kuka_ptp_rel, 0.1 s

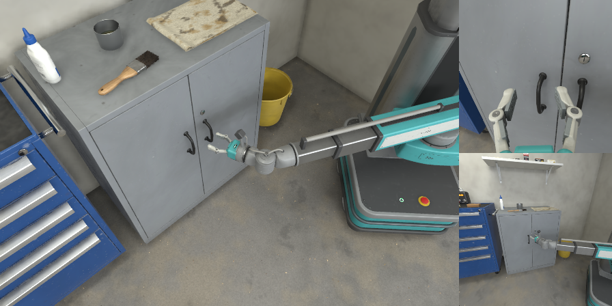R joints 70 125 125 -89 -44 -91, 217 -864 667, -41 -91 -2, -91 41 0, 46. Torso joints 170. Camera 924 -767 1608, -57 -3 -82, -5 100 0

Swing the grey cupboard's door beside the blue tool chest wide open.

PTP_REL {A1 0.00, A2 0.0, A3 0.0, A4 0.05, A5 0.00, A6 -0.04}
SET_torso({t1 -10.0})
